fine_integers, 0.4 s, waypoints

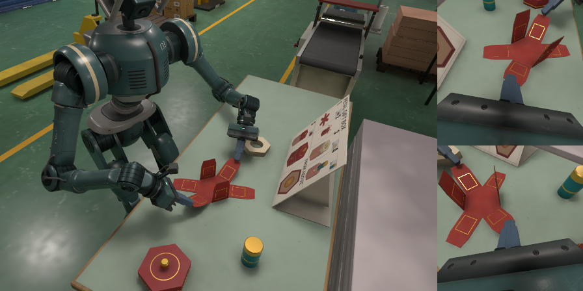R 473 -176 59, 45 60 -66, 87 -45 19, 0. L 461 101 58, 32 -67 -67, -94 -33 -11, 0. Base. Camera 864 -609 771, -44 63 -63, 78 62 8
47331,-17580,5891,-21938,-14676,-11219,0,46061,10107,5766,20627,-15306,10085,0,0,0,0

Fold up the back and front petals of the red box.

50172,-13690,8344,-20787,-17206,-9260,0,43056,7472,8139,22855,-14082,8771,49,25,41,-4
